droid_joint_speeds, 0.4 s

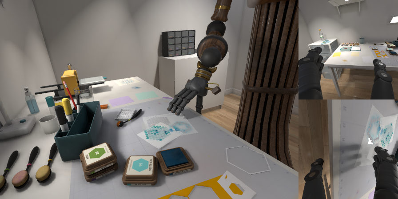R joints -14 13 93 -9 -54 45, 443 -390 757, 43 -30 -85, 70 -49 52, 126, tips 0 -75 145, 23 74 147, 0 74 147, -23 74 147. L joints 6 21 83 106 -38 -7, 666 260 1021, 82 -57 -7, -57 -80 -18, 126, tips 0 76 145, 23 -74 147, 0 -74 147, -23 -74 147. Torso joints 889. Camera 1001 -297 1043, -85 -38 -37, -38 92 -7

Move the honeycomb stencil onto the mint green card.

[0.02, -0.01, -0.06, -0.01, 0.03, 0.01, 0.00, 0.000, 0.000, 0.000, 0.000, 0.000, 0.000, 0.000, 0.000, 0.000, 0.000, 0.000, 0.000, 0.00, 0.00, 0.00, 0.00, 0.00, 0.00, 0.00, 0.000, 0.000, 0.000, 0.000, 0.000, 0.000, 0.000, 0.000, 0.000, 0.000, 0.000, 0.000, 0.000]
